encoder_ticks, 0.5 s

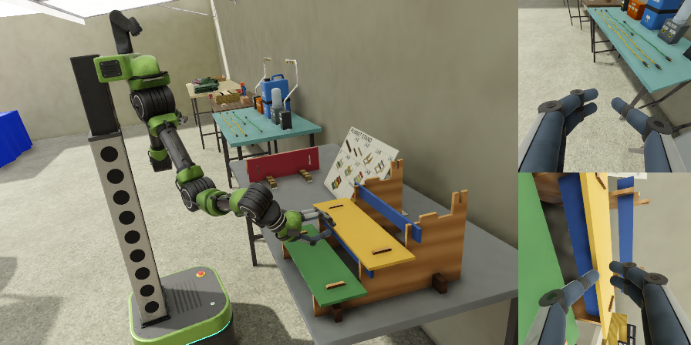R joints 74 32 77 31 -92 -60, 436 -793 169, 96 -13 -26, 26 -4 96, 14, tips 0 -16 145, 12 15 147, -12 15 147. L joints 82 6 137 59 -99 79, 282 646 273, 44 69 -57, 85 -53 0, 19, tips 0 18 146, 12 -18 146, -12 -17 147. Torso joints 518. Base. Camera -17 -1588 692, 30 89 -35, 93 -36 -12
2886,2412,2921,2405,998,1368,14,0,-16,145,12,15,147,-12,15,147,2981,2112,3608,2717,919,2947,19,0,18,146,12,-18,146,-12,-17,147,518,0,0,2048

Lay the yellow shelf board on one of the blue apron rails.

2777,2567,2815,2172,846,1446,13,0,-16,145,12,15,147,-12,14,147,2981,2112,3608,2717,919,2947,18,0,18,146,12,-18,146,-12,-17,147,518,0,0,2048
